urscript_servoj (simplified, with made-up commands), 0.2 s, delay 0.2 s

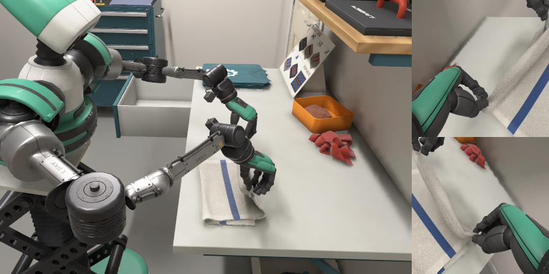R joints 88 46 -80 98 68 -59 25, 584 -107 915, -1 0 -100, 87 50 -1, 0, tips 17 39 124, 22 53 127, 3 48 126, -12 47 121, -28 49 109. L joints 68 46 -57 106 53 -72 32, 572 137 918, 1 0 -100, -94 33 -1, 0, tips 16 -36 124, 21 -51 126, 9 -51 125, -13 -47 122, -27 -49 109. Torso joints 221. Base. Camera 461 -874 1520, -1 86 -51, 100 2 2
right: servoj([1.5317, 0.8038, -1.4009, 1.7148, 1.1955, -1.0269, 0.4400])
right: rq_move(255)
right: set_thumb([0.017, 0.039, 0.124])
right: set_index([0.022, 0.053, 0.127])
right: set_middle([0.003, 0.048, 0.126])
right: set_ring([-0.012, 0.047, 0.121])
right: set_little([-0.028, 0.049, 0.109])
left: servoj([1.1923, 0.8110, -0.9950, 1.8413, 0.9199, -1.2570, 0.5563])
left: rq_move(255)
left: set_thumb([0.016, -0.036, 0.124])
left: set_index([0.021, -0.051, 0.126])
left: set_middle([0.009, -0.051, 0.125])
left: set_ring([-0.013, -0.047, 0.122])
left: set_little([-0.027, -0.049, 0.109])
set_torso([0.221])
set_base([0.000, 0.000, 0.0000])

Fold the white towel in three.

right: servoj([1.4500, 0.9578, -1.4546, 1.9872, 1.0528, -0.9807, 0.5997])
right: set_thumb([0.022, 0.080, 0.100])
right: set_index([0.018, 0.026, 0.112])
right: set_middle([0.006, 0.034, 0.118])
left: servoj([1.0585, 0.9613, -1.0433, 2.1169, 0.8090, -1.2193, 0.7383])
left: set_thumb([0.022, -0.080, 0.099])
left: set_index([0.018, -0.025, 0.112])
left: set_middle([0.005, -0.038, 0.118])
left: set_ring([-0.013, -0.048, 0.122])
